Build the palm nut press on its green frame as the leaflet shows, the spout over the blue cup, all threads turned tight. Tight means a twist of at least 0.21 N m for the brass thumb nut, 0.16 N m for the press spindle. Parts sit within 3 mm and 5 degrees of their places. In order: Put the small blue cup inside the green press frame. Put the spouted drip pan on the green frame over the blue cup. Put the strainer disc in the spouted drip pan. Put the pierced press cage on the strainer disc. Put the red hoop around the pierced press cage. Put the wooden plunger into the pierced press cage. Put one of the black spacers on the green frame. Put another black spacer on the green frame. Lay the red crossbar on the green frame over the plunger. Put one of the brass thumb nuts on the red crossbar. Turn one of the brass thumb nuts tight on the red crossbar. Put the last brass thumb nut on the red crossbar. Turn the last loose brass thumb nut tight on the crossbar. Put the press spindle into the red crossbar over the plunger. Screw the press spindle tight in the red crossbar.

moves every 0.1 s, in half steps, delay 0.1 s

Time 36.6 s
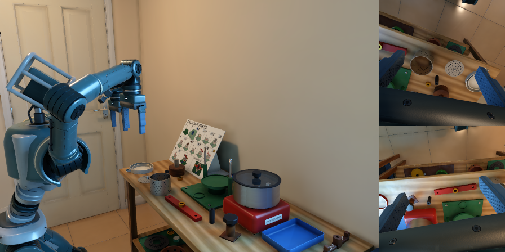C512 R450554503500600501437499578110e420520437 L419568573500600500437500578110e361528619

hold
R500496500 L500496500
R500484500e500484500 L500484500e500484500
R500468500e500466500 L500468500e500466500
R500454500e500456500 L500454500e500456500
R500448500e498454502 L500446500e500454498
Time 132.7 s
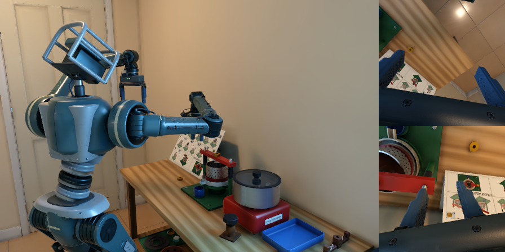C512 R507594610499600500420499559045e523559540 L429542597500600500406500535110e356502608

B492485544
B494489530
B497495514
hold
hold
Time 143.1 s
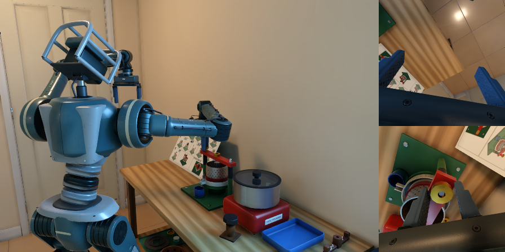C512 R520605603499600500517501599039e530562531 L425542596500600500403500526110e351502600

R500500500500390500500
R500500500500388500500
R500500500500388500500e502494498
R500500500500390500500
R500498500500390500500
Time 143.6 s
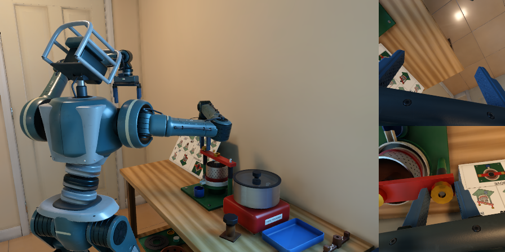C512 R520605603499600500426499567039e531561531 L425542596500600500403500526110e351502599

R500498500500390500500
R500500500500390500500
R500500500500390500500
R500500500500390500500e502492498
R500500500500390500500
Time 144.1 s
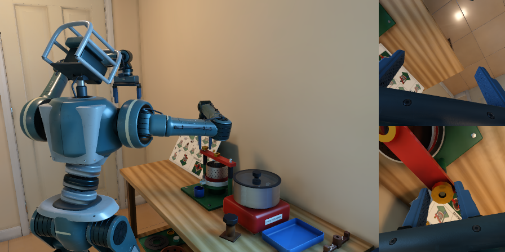C512 R520604603498600500404498473039e531560531 L425542596500600500403500526110e351502599

R500500500500388500500
R498500500500390500500
R500500500500390500500
R500500500500388500500
R500500500502388500500
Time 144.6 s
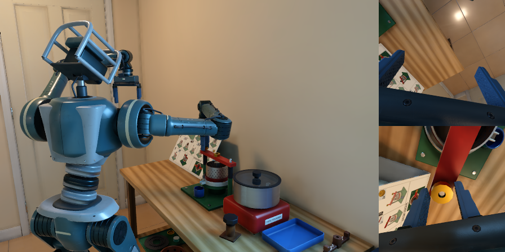C512 R520604603498600499473498404039e531560531 L425542596500600500403500526110e351502599

R500500500502390500500e502492498
R502498500500390500500
R500498500500390500500
R500500500500388500500
R500500500500388500500
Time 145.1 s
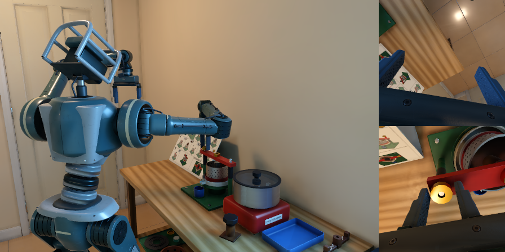C512 R520604603499600499568500426039e531559531 L425542596500600500403500526110e351502600

R500500500500390500500
R500500500500400500461
R500500500500446500500
R500500500500506500500
R502500500500560500500e502494498
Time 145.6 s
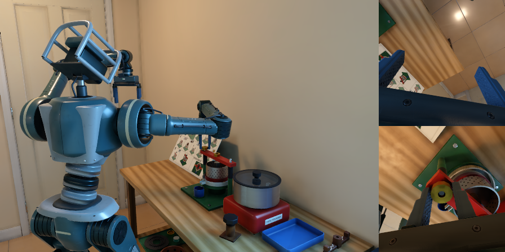C512 R520604603499600499600501490032e531559531 L425542596500600500403500526110e351502600

R500500500500594500500
R500500500500608500500
R500500500500612500500
R500500500500612500500
R500500500500612500500e500500500
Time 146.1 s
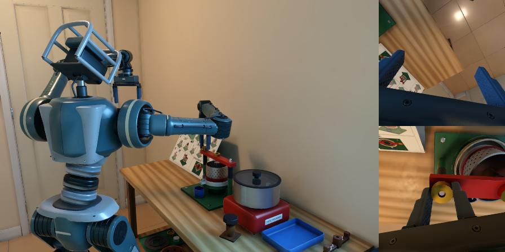C512 R520604603498600499556500417031e531560531 L425542596500600500403500526110e351502599

R500500500500610500500
R500500500500610500500
R500500500500610500500
R500500500500612500500e500500500
R500500500500610500500
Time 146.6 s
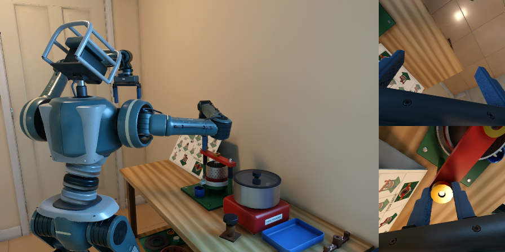C512 R520604603498600500459499409031e531560531 L425542596500600500403500526110e351502600

R500500500500610500500
R500500500498610500500
R500500500498610500500e500498500
R500500500500612500500
R500500500500610500500
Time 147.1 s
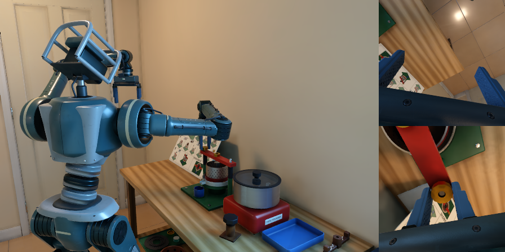C512 R520604603499600500401499485031e531560531 L425542596500600500403500526110e351502600

R500500500500612500500
R500500500500612500500
R500500500500610500500e500496502
R500500500500612500500
R500500500500612500500
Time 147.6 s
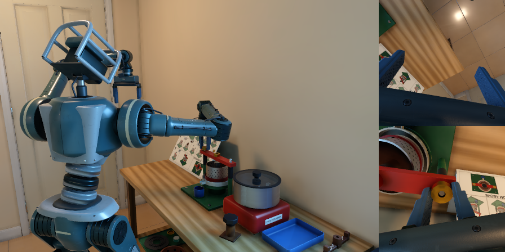C512 R520604603499600500435500576031e531561531 L425542596500600500403500526110e351502600

R500500500500612500500
R500500500500612500500
R502500500500610500500
R502500500500610500500e500498500
R502500500500610500500
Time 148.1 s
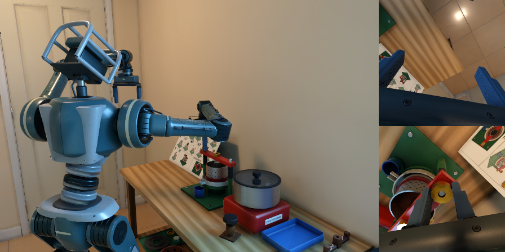C512 R520604603499600499531501595031e530562531 L425542596500600500403500526110e351502600

R502500500500612500500
R502500500500604500500
R502500500500566500500
hold
hold
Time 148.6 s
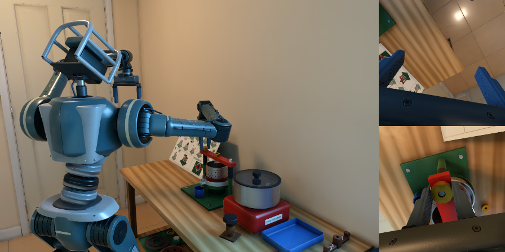C512 R520605603499600499590501544031e530563531 L425542596500600500403500526110e351502600

R502500500500500500500
hold
R502500500500498500510
R502500500500486500508
R500500500500468500500
R498500500500436500500
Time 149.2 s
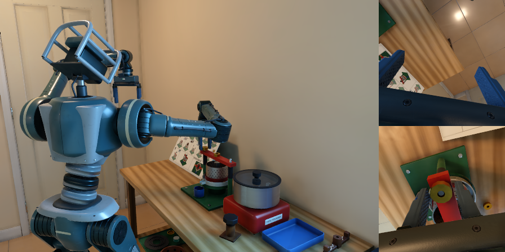C512 R520605603499600499587501550039e530563531 L425542596500600500403500526110e351502600

R498500500500406500500e502492500
R500500500500392500500
R500500500500390500500
R500500500500390500500
R500500500500388500500
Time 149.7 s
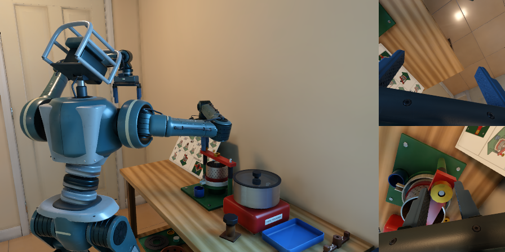C512 R520605603499600500517501598039e530562531 L425542596500600500403500526110e351502599

R500500500500390500500
R500500500500388500500e502492498
R500500500500388500500
R500500500500390500500
R500500500500390500500
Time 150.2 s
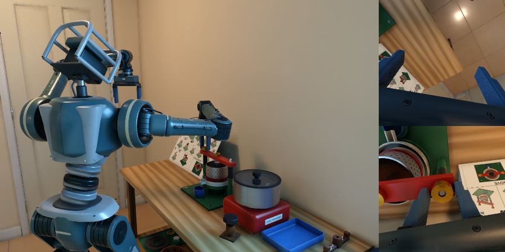C512 R520604603499600500426499567039e531561531 L425542596500600500403500526110e351502600

R500500500500390500500
R500500500500388500500
R500500500500388500500
R498500500500388500500e500492502
R500500500500390500500
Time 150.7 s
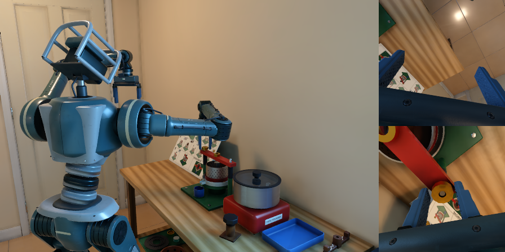C512 R520605603498600500404498472039e531560531 L425542596500600500403500526110e351502600

R500500500500388500500
R500500500500388500500
R500500500500390500500
R500500500500388500500
R500500500500388500500
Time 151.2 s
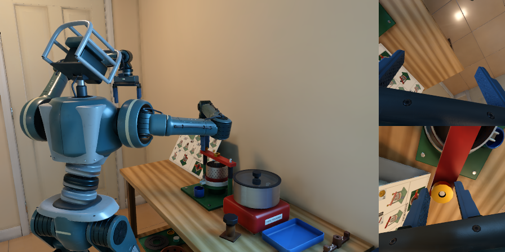C512 R520604603498600499472498404039e531560531 L425542596500600500403500526110e351502600

R500500500502388500500e502490500
R500500500502390500500
R500500500500390500500
R500500500500392500500
R500500500500390500500
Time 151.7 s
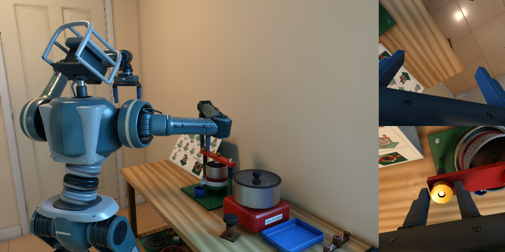C512 R520605603499600499567500426039e531559531 L425542596500600500403500526110e351502599

R500500500500390500500
R500500500500398500461
R500500500500446500500
R500500500500506500500
R502500500500560500500
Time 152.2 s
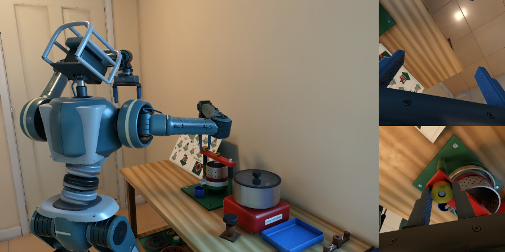C512 R520604603499600499599501490031e531559531 L425542596500600500403500526110e351502599

R502500500500594500500e501498496
R500500500500608500500
R500500500500610500500
R500500500500612500500
R500500500500610500500e501498496
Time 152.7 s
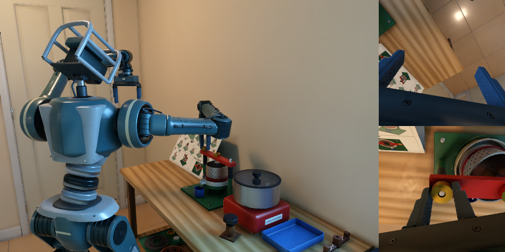C512 R520605603499600499556500417031e531560531 L425542596500600500403500526110e351502599

R500500500500612500500
R500500500500610500500
R500500500500612500500
R500500500500610500500
R500500500500610500500e500496502
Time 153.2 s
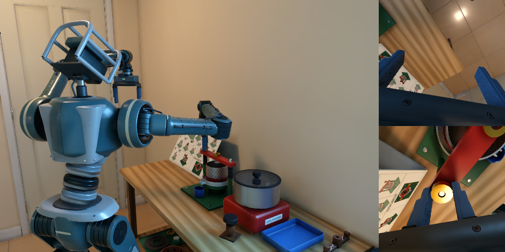C512 R520605603499600499459499409031e531560531 L425542596500600500403500526110e351502600

R500500500500610500500
R500500500500610500500
R500500500500610500500
R500500500500612500500
R500500500500610500500
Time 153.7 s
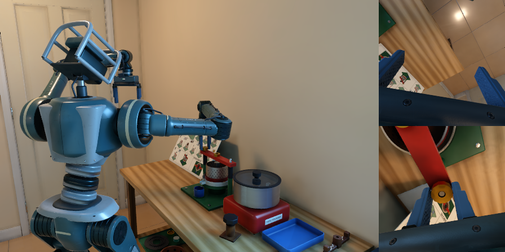C512 R520605603499600500401499486031e531561531 L425542596500600500403500526110e351502599

R500500500500612500500e500498500
R500500500500612500500
R500500500500612500500
R500500500500612502500
R500500500500610502500
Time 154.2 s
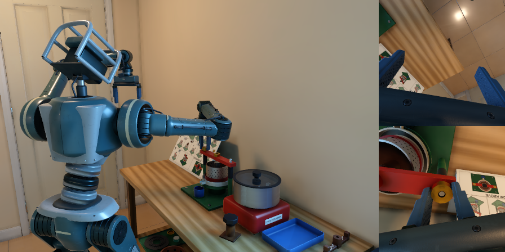C512 R520605603499600500436500577031e531561531 L425542596500600500403500526110e351502600

R500500500500610500500e500496502
R500500500500612500500
R502500500500612500500
R502500500500612500500
R502500500500610500500
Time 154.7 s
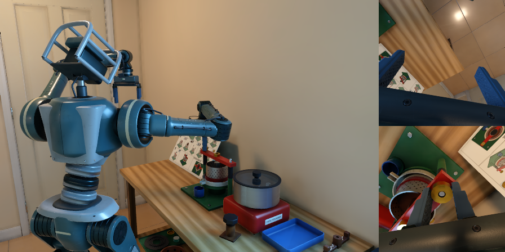C512 R520605603499600499532501595031e530562531 L425542596500600500403500526110e351502599

R502500500500612500500
R502500500500604500500e500500500
R502500500500566500500
R502500500500526500500
hold
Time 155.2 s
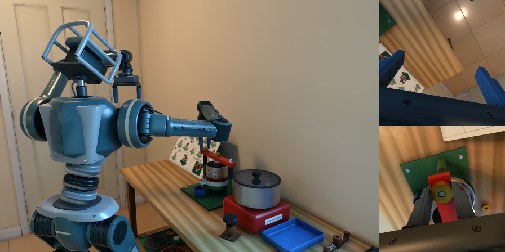C512 R520605603499600499590501544031e530562531 L425542596500600500403500526110e351502600

hold
R502500500500498500510
R502500500500498500508
hold
hold
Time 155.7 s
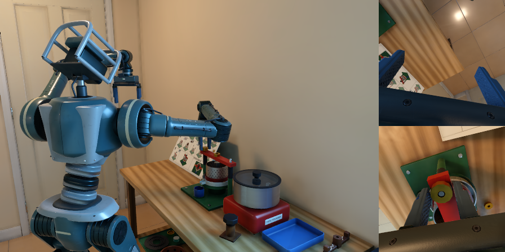C512 R520605603499600499590501543039e530562531 L425542596500600500403500526110e351502600

R498500500500492500500
R498500500500456500500
R500500500500416500500
R500500500500396500500
R500500500500390500500
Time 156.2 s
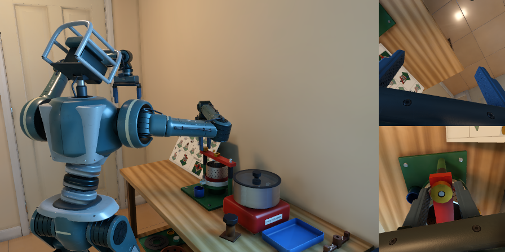C512 R520605603499600499566501575039e530562531 L425542596500600500403500526110e351502600

R500500500500390500500
R500500500500390500500e502490500
R500500500500392500500
R500500500500392500500
R500500500500390500500
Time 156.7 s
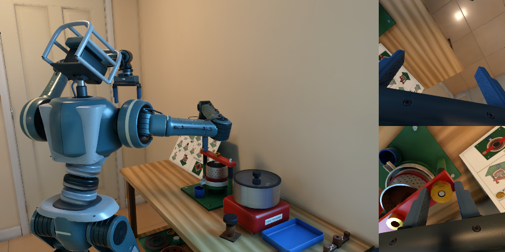C512 R520605603499600500472500596039e531561531 L425542596500600500403500526110e351502599

R500500500500392500500
R500500500500392500500
R500500500500390500500
R500500500500390500500
R500500500500392500500e502492498
